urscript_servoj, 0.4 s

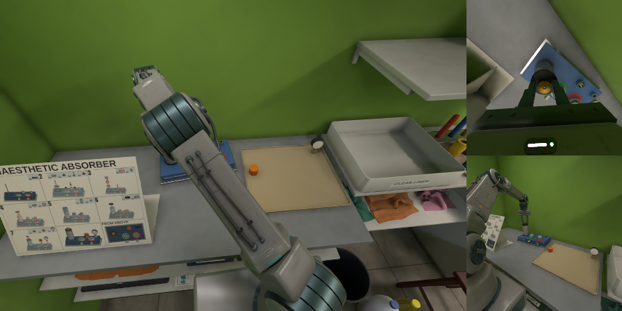R joints -41 51 -26 61 21 73 147, 636 304 184, -1 0 -100, 76 -65 0, 35. Torso joints 592. Base. Camera 2 139 723, 67 -10 -73, -15 -99 0
servoj([-0.7084, 0.8833, -0.4606, 1.0619, 0.3691, 1.2761, 2.5671])
rq_move(173)
set_torso([0.592])
set_base([0.000, 0.000, 0.0000])

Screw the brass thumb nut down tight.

servoj([-0.6643, 0.8685, -0.3626, 1.0601, 0.2861, 1.2649, 2.1352])
set_base([0.000, 0.000, 0.0002])
